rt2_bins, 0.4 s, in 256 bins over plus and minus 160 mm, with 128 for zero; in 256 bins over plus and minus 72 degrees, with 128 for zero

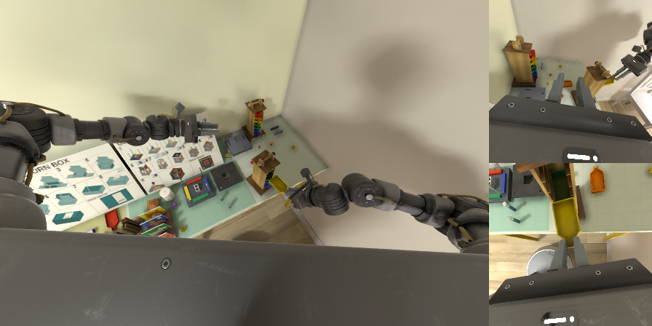R 388 -169 163, 42 37 -83, 66 -75 0, 14. L 584 145 309, 27 -92 -28, -96 -28 1, 25. Base. Camera 120 4 799, 53 3 -85, 5 -100 0

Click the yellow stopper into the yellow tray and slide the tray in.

0 136 135 129 128 128 128 255 128 128 128 128 128 128 198 128 128 128
